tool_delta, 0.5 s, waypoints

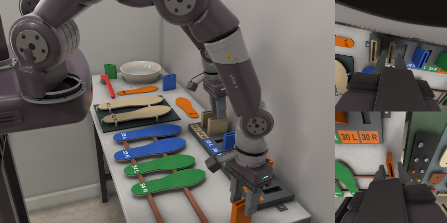R 174 532 577, 0 100 0, 51 0 -86, 38. L 169 497 966, 17 98 8, 34 2 -94, 30. Base. Camera 598, 0 46 89, 100 0 0

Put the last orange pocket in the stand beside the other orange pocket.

R501500501500500500480 L500500499500500500500
